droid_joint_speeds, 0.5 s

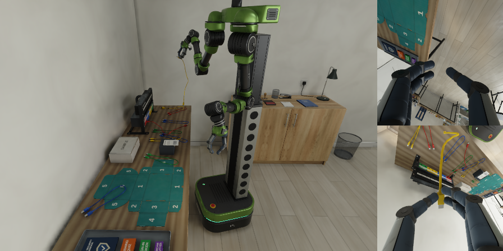R joints 86 36 113 38 -108 -163, 245 -701 1373, 46 20 -86, -41 91 0, 6, tips 0 -11 145, 12 11 146, -12 13 147. L joints 33 -23 128 -28 -111 -35, 281 427 1051, 33 34 -88, -94 6 -33, 22, tips 0 20 146, 12 -19 147, -12 -19 147. Torso joints 836. Base. Camera 637 1314 1706, -20 -86 -46, -97 23 -1

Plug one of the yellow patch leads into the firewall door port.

[0.00, -0.02, 0.00, 0.00, 0.01, -0.01, 1.00, 0.000, 0.000, 0.000, 0.000, 0.000, 0.000, 0.000, 0.000, 0.000, 0.01, 0.00, -0.02, 0.00, 0.02, 0.00, 0.83, 0.000, 0.000, 0.000, 0.000, 0.000, 0.000, 0.000, 0.000, 0.000, -0.034, 0.000, 0.000, 0.000]
